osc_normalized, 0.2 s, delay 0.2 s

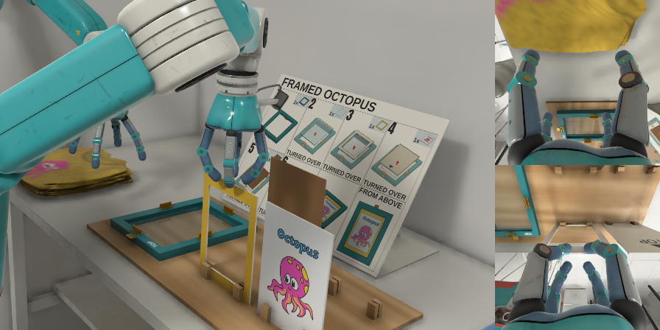R 448 -238 963, 0 -1 -100, -59 -81 1, 29, tips 0 -21 123, 22 0 123, 0 22 123, -21 0 123. L 408 203 865, 0 -1 -100, 60 80 0, 126, tips 0 72 123, 73 0 123, 0 -73 123, -73 0 123. Base. Camera -22 -1038 1300, 50 80 -33, 86 -51 7

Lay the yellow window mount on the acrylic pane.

[-0.004, -0.003, -0.039, 0.000, 0.000, 0.000, 0.77, 0.000, 0.021, 0.000, -0.024, 0.000, 0.001, 0.000, -0.024, 0.001, 0.024, 0.000, 0.001, 0.000, 0.000, 0.000, 0.000, 0.000, 0.000, -1.00, 0.000, 0.000, 0.000, 0.000, 0.000, 0.000, 0.000, 0.000, 0.000, 0.000, 0.000, 0.000, 0.000, 0.000, 0.000]
